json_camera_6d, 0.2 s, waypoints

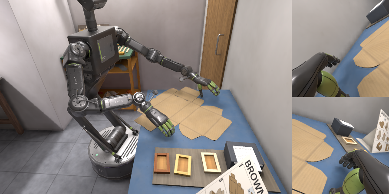R 111 174 958, 38 79 48, 63 16 -76, 68, tips 15 6 124, 21 89 125, 4 88 125, -12 89 122, -28 91 109. L 415 -13 1181, 44 88 19, -55 9 83, 96, tips 14 11 123, 21 -106 124, 4 -106 125, -13 -107 122, -28 -104 102. Base. Camera 694, -6 -84 -54
{"right": {"position": [0.111, 0.174, 0.958], "rotation": [0.681, -0.588, 0.435, 0.627, 0.163, -0.762], "gripper": 0.068, "thumb": [0.015, 0.006, 0.124], "index": [0.021, 0.089, 0.125], "middle": [0.004, 0.088, 0.125], "ring": [-0.012, 0.089, 0.122], "little": [-0.028, 0.091, 0.109]}, "left": {"position": [0.415, -0.013, 1.181], "rotation": [-0.708, 0.470, -0.528, -0.554, 0.094, 0.827], "gripper": 0.096, "thumb": [0.014, 0.011, 0.123], "index": [0.021, -0.106, 0.124], "middle": [0.004, -0.106, 0.125], "ring": [-0.013, -0.107, 0.122], "little": [-0.028, -0.104, 0.102]}, "base": [0.000, 0.000, 0.000]}

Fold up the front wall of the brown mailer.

{"right": {"position": [0.112, 0.181, 0.962], "rotation": [0.685, -0.585, 0.434, 0.623, 0.161, -0.766], "gripper": 0.069, "thumb": [0.015, 0.005, 0.125], "index": [0.021, 0.089, 0.125], "middle": [0.004, 0.088, 0.125], "ring": [-0.012, 0.089, 0.122], "little": [-0.027, 0.091, 0.109]}, "left": {"position": [0.415, -0.008, 1.184], "rotation": [-0.708, 0.469, -0.528, -0.556, 0.091, 0.826], "gripper": 0.096, "thumb": [0.015, 0.012, 0.123], "index": [0.021, -0.106, 0.124], "middle": [0.004, -0.106, 0.125], "ring": [-0.013, -0.107, 0.122], "little": [-0.028, -0.104, 0.102]}, "base": [0.000, 0.000, 0.000]}
